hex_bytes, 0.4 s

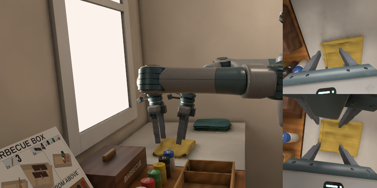R 157 407 1324, -21 98 3, 34 5 94, 80. L 62 400 1342, 5 100 -6, 35 4 94, 80. Base. Camera 1258, -1 13 99, 100 8 0

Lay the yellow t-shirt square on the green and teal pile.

81CA2C7487C877D7FC5FC8316C55CB7A3810823606800800800
